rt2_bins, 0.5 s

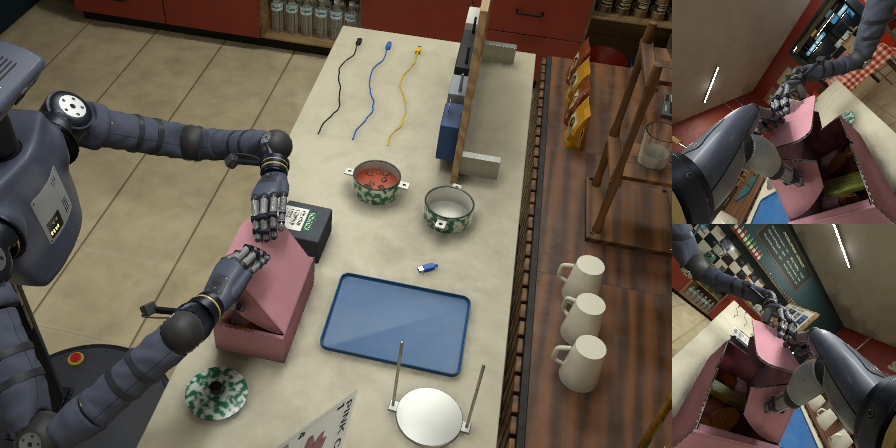R 537 -106 178, 36 59 -73, 13 74 66, 92, tips 13 -7 124, 21 99 125, 4 100 125, -12 100 122, -28 100 105. L 557 26 178, 17 -67 -73, 9 74 -66, 88, tips 14 4 125, 21 -98 125, 4 -98 125, -12 -95 122, -27 -91 108. Base. Camera 776 -1073 1280, -5 72 -69, 100 9 3

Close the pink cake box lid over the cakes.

0 116 130 117 125 108 128 28 129 129 128 128 128 128 128 128 128 128 128 128 128 128 128 116 129 117 124 111 127 22 128 132 127 128 127 127 128 128 128 128 128 128 128 128 128 128 128 128
